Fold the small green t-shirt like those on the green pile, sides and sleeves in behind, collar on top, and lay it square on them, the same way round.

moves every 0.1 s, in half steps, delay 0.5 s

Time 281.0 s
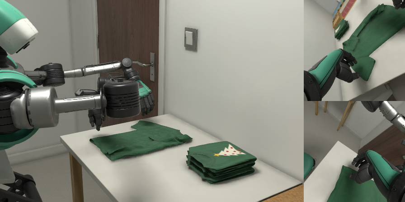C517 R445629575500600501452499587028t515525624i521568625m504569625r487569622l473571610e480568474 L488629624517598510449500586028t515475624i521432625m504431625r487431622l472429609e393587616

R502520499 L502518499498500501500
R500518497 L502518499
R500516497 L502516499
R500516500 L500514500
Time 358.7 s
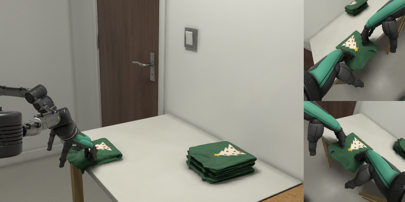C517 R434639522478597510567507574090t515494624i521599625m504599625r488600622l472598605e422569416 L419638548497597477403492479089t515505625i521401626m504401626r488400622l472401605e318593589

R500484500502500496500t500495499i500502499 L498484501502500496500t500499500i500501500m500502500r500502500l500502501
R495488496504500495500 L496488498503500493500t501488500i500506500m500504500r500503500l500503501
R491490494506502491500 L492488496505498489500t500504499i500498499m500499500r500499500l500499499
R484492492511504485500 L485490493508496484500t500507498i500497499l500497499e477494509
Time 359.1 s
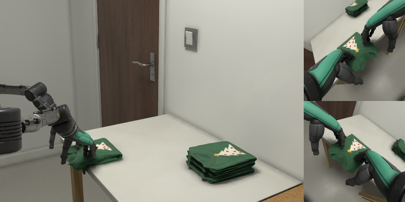C517 R434635522479597511567506574079t515502625i521595626m504597625r488595622l473594607e421566415 L419635548498597477402493479079t515498626i521405626m504404626r488405622l472403606e318592589

R479492488513504481500 L481492491510496480500l500497499
R477494485515504479500 L477494489510496476500t500504499l500499500
R475496486516506478500 L473494487510496473500
R475498486518506477500 L475496486510496473500
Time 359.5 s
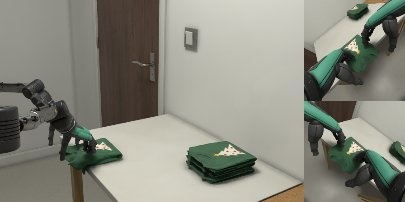C517 R434632521483598513568502574084t515498624i521596625m504596625r488597622l472597606e421566413 L418632548502598479402498479070t515492626i521408626m504407625r488407622l472406607e316592590

R478498486518504477500 L479498488511496475500
R482500488516502478500e493522480 L481502491510496476500
R484504492515502479500 L484504492508496477500
R484506492515502479500 L484506492508498477500
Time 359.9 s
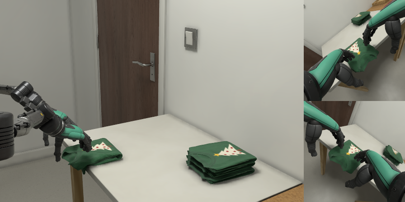C517 R430630519500597525569482570084t515497624i521597625m504596625r488597622l472597606e420569406 L414630546521597487405518476084t515503624i521404625m504404625r488404622l472403606e308592592

R486508491516502481500 L484508492510498476500
R486510491516502481500 L484510492511498477500
R484512492515502479500 L486510491511498477500
R487514492515502479500 L487512492510498476500
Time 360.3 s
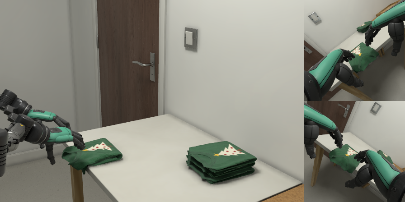C517 R427630517514592535567465565084t515497624i521597625m504596625r488597622l472597606e418574401 L411630545537593495410535475084t515503624i521404625m504404625r488404622l472403606e301596592

R488514494515500479500 L485514493510498476500e479518491
R488514494515500479500 L486514495508500477500
R491514494516502481500e496526505 L491514494508500477500
R492516496516502481500 L492516496509498479500
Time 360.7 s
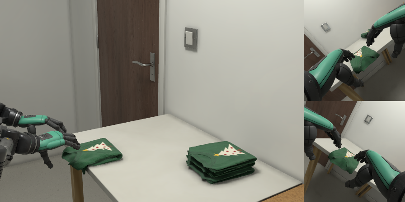C517 R424631515528585545562448559084t515497624i521597625m504596625r488597622l472597606e417582399 L408631543552585502417551477084t515503624i521404625m504404625r488404622l472403606e296601590

R493514497514500482500 L496514498509498479500
R496514498514500482500 L497512500509500479500
R498514497514500482500 L496512498509500479500
R496514498513502483500 L496514498508498480500
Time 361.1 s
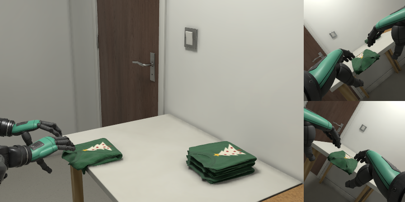C517 R422634514540574554553433552084t515497624i521597625m504596625r488597622l472597606e415588399 L406634542566574507428566481084t515503624i521404625m504404625r488403622l472403606e291605588

R497514500513502483500 L496514498508498480500
R499514498513500483500 L497514500508500480500
R497514500513500483500e498518518 L499514498508500480500
R499514498513500483500e501518522 L499514498506500481500
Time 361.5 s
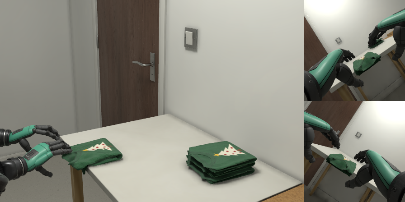C517 R421637514551560562542420543084t515497624i521597625m504596625r488597622l472597606e414594400 L405637541579561513441579486084t515503624i521404625m504404625r488403622l472403606e289610585

R499516498513500483500 L497514500506500481500
R499518498512500486500 L497516500507500483500
R498514501512500486500 L500514500507500483500
R500516500512500486500 L500516500507500483500
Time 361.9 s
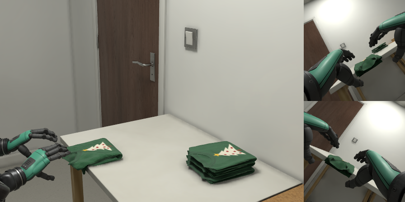C517 R421639514558547567532412534084t515497624i521597625m504596625r488597622l472597606e413599403 L405639541587547516454588491084t515503624i521404625m504404625r488403622l472403606e289614582

R500516500512502486500 L499516498505500484500
R499510498507500490500 L499510498505500489500
R500502500502500496500
L500500500
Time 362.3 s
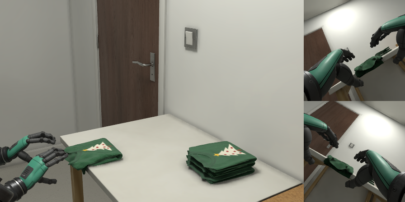C517 R420642514562534571522406526084t515497624i521597625m504596625r488597622l472597606e413604407 L405642541592534518466594495084t515503624i521404625m504404625r488403622l472403606e290618580

hold
Rt500502500i500496500m500498500r500499500l500499500 Lt500497500i500502500m500503500r500501500l500502501
R505504504502500496500t500504501i500496501m500499500r500496500l500497501 L507502503502500496500t500496500m500501500r500504500l500503501
R511506509504500492500t500515501i500491501m500496500 L512506506504500492500t500485501i500508501m500504500
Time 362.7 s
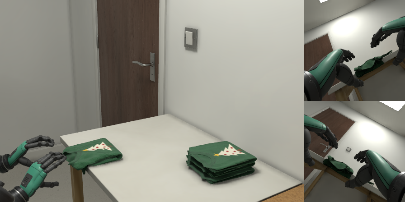C517 R421644514565525572515403520084t515497624i521597625m504596625r488597622l472597606e412607410 L405644541595526519474597499084t515503624i521404625m504404625r488404622l472403606e292620578

R515508511506500491500t500501500i500499500m500499500 L516508508505500489500t500499500i500501500m500501500
R515508511506500491500t500509500i500494500m500497500 L517508507505500489500t500489500i500506500m500505500
R514506512506500491500t500494499i500503500m500499500l500498501 L516508505506500491500t500505499i500499499m500501500e524504492
R515506511506500491500t500496499 L514506505504500492500
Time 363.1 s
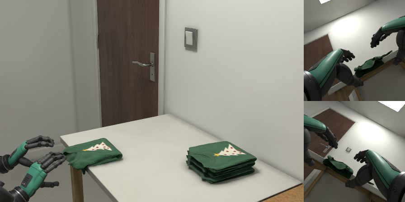C517 R421644514565524572514403520080t515499625i521594625m504595625r488595622l473596606e412607411 L405644541595525519475597499080t515500624i521405625m504406625r488405622l472405607e293620578

R514504509504500492500l500499501 L515506507504500492500i500497500
R511506509504500492500l500501500 L515506507504500492500m500499500
R514504509504500492500 L515504507505500494500
R514504509503500493500 L514504505505500494500
